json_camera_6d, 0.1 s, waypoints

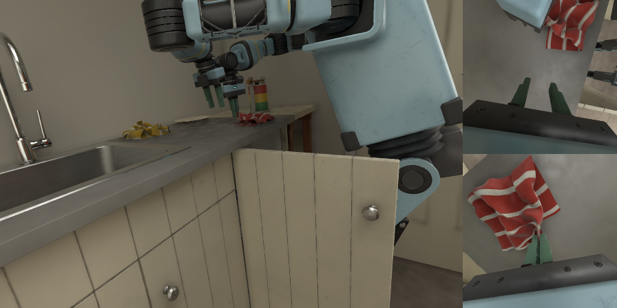R 19 -171 1021, 18 95 26, -75 31 -59, 3. L -54 -182 881, 24 88 41, 79 7 -61, 38. Base. Camera 1064, -12 -96 -26
{"right": {"position": [0.019, -0.171, 1.021], "rotation": [0.636, 0.091, -0.766, -0.750, 0.308, -0.585], "gripper": 0.003}, "left": {"position": [-0.054, -0.182, 0.881], "rotation": [0.565, -0.473, 0.675, 0.789, 0.073, -0.610], "gripper": 0.038}, "base": [0.000, 0.000, 0.000]}

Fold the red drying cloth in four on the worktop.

{"right": {"position": [0.022, -0.174, 1.021], "rotation": [0.595, 0.092, -0.798, -0.782, 0.294, -0.549], "gripper": 0.006}, "left": {"position": [-0.053, -0.182, 0.882], "rotation": [0.566, -0.473, 0.675, 0.789, 0.073, -0.610], "gripper": 0.038}, "base": [0.000, 0.000, 0.000]}
